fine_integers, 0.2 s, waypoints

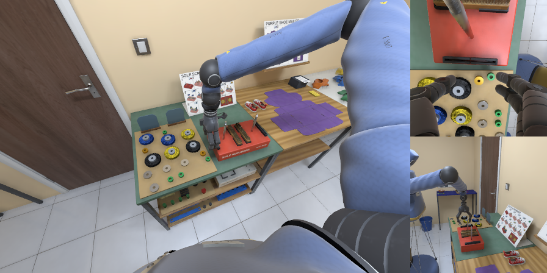R 623 -148 882, 0 0 -100, -99 -11 0, 85, tips 0 -60 177, 15 46 176, -15 49 178. Head -12 47. Camera 134 -22 1452, 67 -14 -73, -21 -98 0
62255,-14796,88195,-23384,20956,-2,8483,0,-6017,17653,1517,4575,17593,-1517,4856,17757,-2088,8188

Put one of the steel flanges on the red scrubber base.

61265,-11128,87403,-23415,20886,38,6679,0,-5117,17653,1517,3764,16453,-1517,3632,16321,-2093,8188
